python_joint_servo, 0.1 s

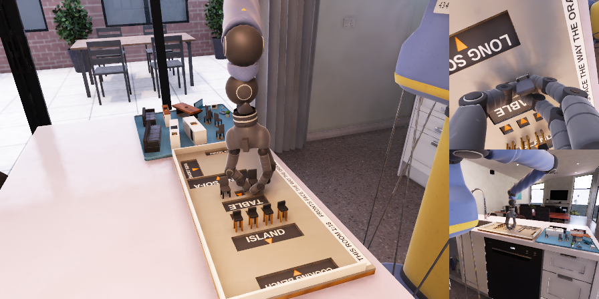R joints 97 19 -117 98 -63 8 15, 720 -6 41, -9 5 -99, -89 44 10, 5, tips 0 -17 176, 15 18 178, -15 3 176. Torso joints 848. Base. Camera 992 678 515, -25 -86 -45, -96 29 -3
arm.servo_j([1.691, 0.329, -2.042, 1.716, -1.101, 0.144, 0.264])
arm.gripper.move(0.005)
arm.move_thumb(0.000, -0.017, 0.176)
arm.move_index(0.015, 0.018, 0.178)
arm.move_middle(-0.015, 0.003, 0.176)
torso.move(0.848)
base.move(0.000, 0.000, 0.000)

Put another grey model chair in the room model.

arm.gripper.move(0.021)
arm.move_thumb(0.000, -0.027, 0.176)
arm.move_index(0.015, 0.027, 0.178)
arm.move_middle(-0.015, 0.021, 0.177)
